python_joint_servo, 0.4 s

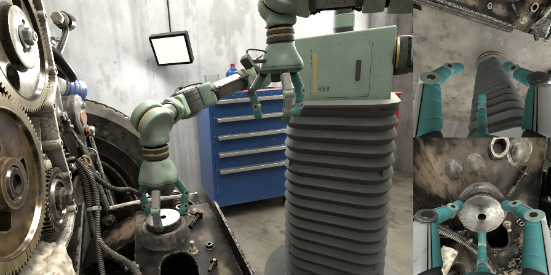R joints 68 38 -69 66 -143 109 79, 597 -332 56, 0 0 -100, 0 100 0, 76, tips 0 -46 146, 40 23 147, -39 22 146. L joints 104 0 -86 86 -115 116 -42, 444 -87 291, 0 0 -100, 0 -100 0, 79, tips 0 51 147, 40 -23 147, -40 -23 147. Torso joints 284. Camera 1031 81 377, -83 -52 -22, -52 85 -6
right.servo_j([1.194, 0.665, -1.199, 1.147, -2.503, 1.899, 1.386])
right.gripper.move(0.076)
right.move_thumb(0.000, -0.046, 0.146)
right.move_index(0.040, 0.023, 0.147)
right.move_middle(-0.039, 0.022, 0.146)
left.servo_j([1.816, 0.005, -1.503, 1.501, -2.011, 2.031, -0.733])
left.gripper.move(0.079)
left.move_thumb(0.000, 0.051, 0.147)
left.move_index(0.040, -0.023, 0.147)
left.move_middle(-0.040, -0.023, 0.147)
torso.move(0.284)

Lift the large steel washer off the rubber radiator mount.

right.servo_j([1.215, 0.676, -1.206, 1.169, -2.502, 1.924, 1.386])
right.gripper.move(0.061)
right.move_thumb(0.000, -0.032, 0.144)
right.move_index(0.021, 0.012, 0.142)
right.move_middle(-0.022, 0.012, 0.142)
left.servo_j([1.816, 0.005, -1.503, 1.501, -2.011, 2.031, -0.732])
left.gripper.move(0.069)
left.move_thumb(0.000, 0.044, 0.147)
left.move_index(0.037, -0.021, 0.147)
left.move_middle(-0.037, -0.021, 0.147)
